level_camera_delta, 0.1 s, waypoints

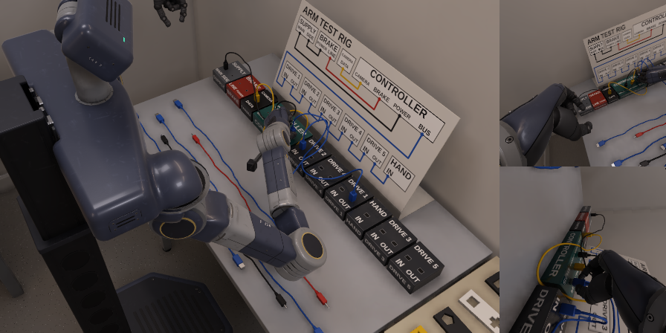R 122 1043 1071, 61 66 43, -50 -10 86, 2, tips 14 35 124, 16 59 125, 6 45 62, -10 42 56, -22 42 51. L -207 805 1273, 18 94 -29, -85 0 -53, 14, tips 15 -26 124, 15 -68 125, 7 -43 74, -10 -40 66, -21 -39 59. Base. Camera 1117, 0 74 67, 100 0 0

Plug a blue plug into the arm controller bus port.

R503509498504500502498t507535483i507465480m500500500r501499501l500500500 L500500500500500500499t499500499i500500501m500500500r500500500l500500500 B500500500
